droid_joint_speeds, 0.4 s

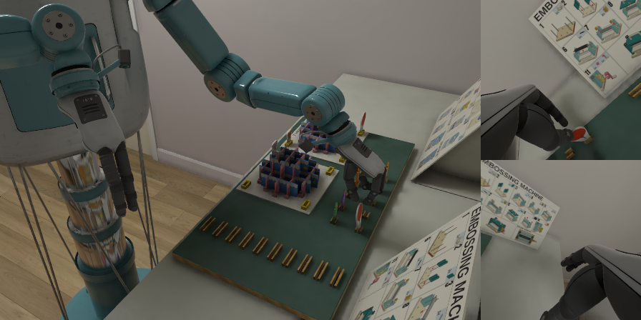R joints 93 12 -93 101 -127 87 -89, 473 19 329, 0 0 -100, 100 0 0, 96, tips 15 -12 123, 21 106 124, 4 106 125. L joints 17 27 11 79 11 -62 17, 498 506 114, 2 2 -100, -86 -51 -3, 1, tips 15 -35 124, 16 -58 126, 6 -44 74. Torso joints 457. Base. Camera 1008 -53 710, -73 38 -56, 48 88 -3

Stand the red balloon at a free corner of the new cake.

[0.00, 0.00, 0.00, 0.00, 0.00, 0.00, 0.00, 0.00, 0.000, 0.000, 0.000, 0.000, 0.000, 0.000, 0.000, 0.000, 0.000, 0.01, -0.01, -0.01, -0.05, -0.01, 0.05, 0.00, 0.99, 0.000, 0.000, 0.000, 0.000, 0.000, 0.000, 0.000, 0.000, 0.000, 0.000, 0.000, 0.000, 0.000]
